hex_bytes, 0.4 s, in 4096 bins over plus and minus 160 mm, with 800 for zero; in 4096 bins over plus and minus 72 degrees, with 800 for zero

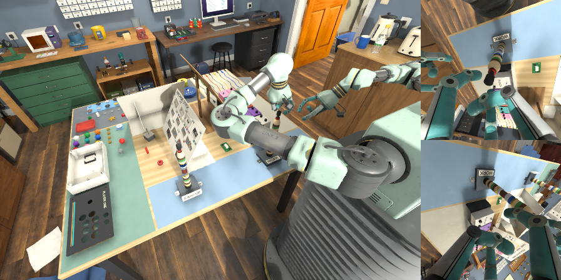R 420 599 754, -66 75 0, -75 -66 0, 50, tips 0 28 103, 31 17 147, -31 17 147. L 272 536 713, 20 97 16, -74 26 -62, 39, tips 0 -28 102, 24 -13 146, -23 -13 146. Base. Camera 857, -4 70 71, 100 5 0

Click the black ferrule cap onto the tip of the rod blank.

800800800800800800A628008008008008008008008008007FE8087FF800800800A5B8008008008397DC8087B17D880E800800800
